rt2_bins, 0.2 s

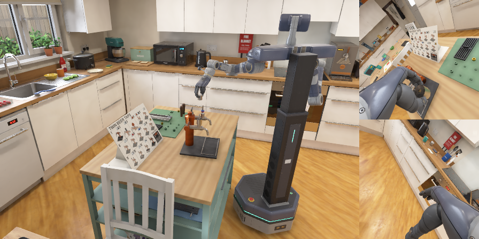R 330 -405 256, 0 0 -100, 100 0 0, 96, tips 15 -12 123, 21 106 124, 4 106 125, -13 107 122, -28 104 102. L 143 578 300, 1 0 -100, 54 -84 0, 26, tips 15 -24 124, 23 -65 125, 7 -65 125, -10 -43 56, -22 -42 51. Base. Camera -1458 1060 877, 89 -18 -42, -21 -98 0

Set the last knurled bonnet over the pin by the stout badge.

0 128 128 128 128 128 128 0 128 128 128 128 128 128 128 128 128 128 128 128 128 128 128 117 129 133 128 128 157 226 128 128 128 128 128 128 128 128 128 128 128 128 128 128 128 128 128 128
